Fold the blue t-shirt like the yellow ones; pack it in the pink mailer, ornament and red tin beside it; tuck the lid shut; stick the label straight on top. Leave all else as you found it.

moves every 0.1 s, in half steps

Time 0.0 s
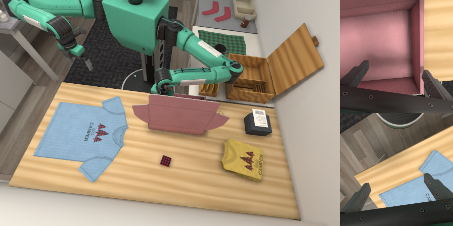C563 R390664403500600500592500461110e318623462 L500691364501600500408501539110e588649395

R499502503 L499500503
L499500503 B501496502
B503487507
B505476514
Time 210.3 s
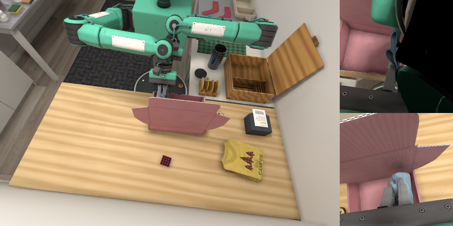C563 R499650344496585447401503511008e411610403 L505646378490587452401494511006e601600402

R539500499 L539500499
R539502499 L539500499
R539502499 L539500499e552524522
R541502499 L539500499501500497500
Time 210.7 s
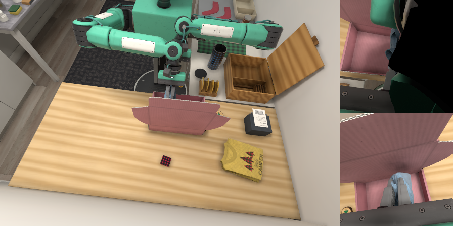C563 R508650343497584446401504511008e419610401 L514646377490587452401495511006e610603406

R541500499 L539498499
R539500499497500499500 L539500498499500498500
R539502499 L540502497
R539504499 L539502498499500498500
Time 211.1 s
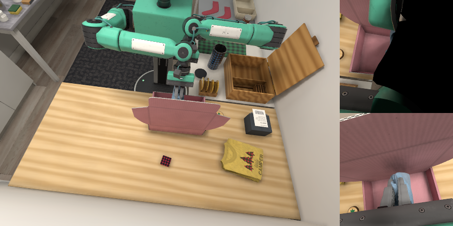C563 R518650342497584445401504511008e428610400 L524646376491587452401496511006e618606411

R540504497 L539504498
R539508498 L539508498500500496500
R538514500 L538512500
R536518501 L535516499
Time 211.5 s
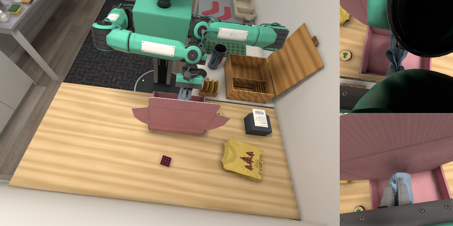C563 R527652341497584445401504511008e438611400 L533648375493588452401498511006e625611415

R535518499 L535518499498500496500
R532522498 L532522498e535532523
R530528499 L529526500e533532524
R524534500 L522530501499500498500
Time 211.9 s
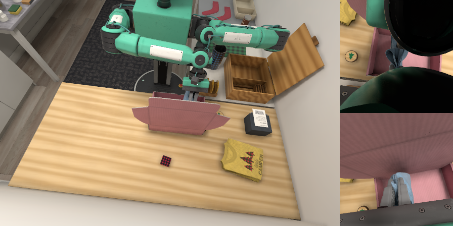C563 R535657340497584445401504512008e445614399 L540653374494587452401500511006e631616419

R518536501 L518536501
R512538501 L512540501
R506542504 L508540503
R503542503 L505540502
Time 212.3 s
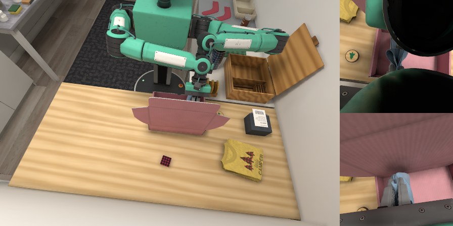C563 R538666340497584445401504511008e448618398 L544661373495587452401500511006e635621421

R503540501 L501540502
R497542503 L495542503
R488540503 L488540503e503518497
R479534503 L478536504
